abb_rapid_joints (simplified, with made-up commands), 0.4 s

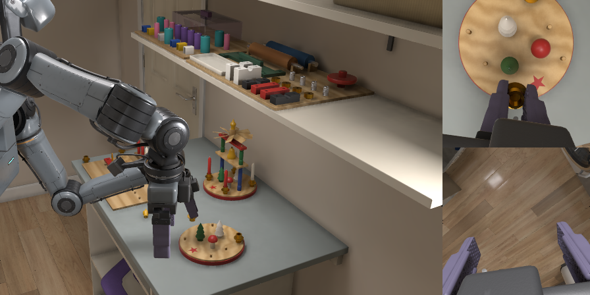R joints 141 -7 133 76 74 57 -147, 540 -374 503, 0 0 -100, 0 -100 0, 94. L joints 18 2 6 99 -1 -99 -1, 572 301 143, 31 3 -95, 7 -100 -1, 20. Torso joints 608. Base. Camera 617 -1176 1043, 3 91 -41, 100 -1 4
T_ROB_R: MoveAbsJ [141.4,-7.3,132.5,76.2,73.6,56.7,-147.3], v10, fine, tool0;
T_ROB_R: g_MoveTo 94.0;
T_ROB_L: MoveAbsJ [17.8,1.8,5.6,98.8,-0.7,-98.6,-1.4], v10, fine, tool0;
T_ROB_L: g_MoveTo 20.2;
Set_torso [607.7];
Set_base [0.0,0.0,0.0];

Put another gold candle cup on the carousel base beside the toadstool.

T_ROB_L: MoveAbsJ [25.5,-0.5,-0.8,84.2,-1.1,-92.3,0.3], v300, fine, tool0;
T_ROB_L: g_MoveTo 16.6;
Set_base [0.3,0.0,0.0];
